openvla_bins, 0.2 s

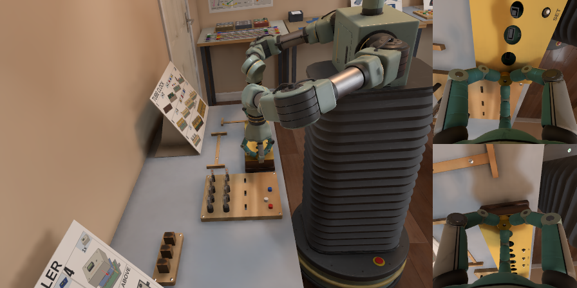R 172 -100 1371, 12 83 54, 74 29 -61, 20, tips 0 -19 131, 15 8 132, -15 9 132. L 154 49 1147, 11 84 54, 83 -38 41, 20, tips 0 18 131, 16 -8 131, -15 -8 131. Base. Camera 732, -11 -83 -54

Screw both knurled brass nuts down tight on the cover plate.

128 128 128 138 199 174 9 128 128 128 128 128 128 128 128 128 128 128 128 138 196 172 9 128 128 128 128 128 128 128 128 128 128 128 128
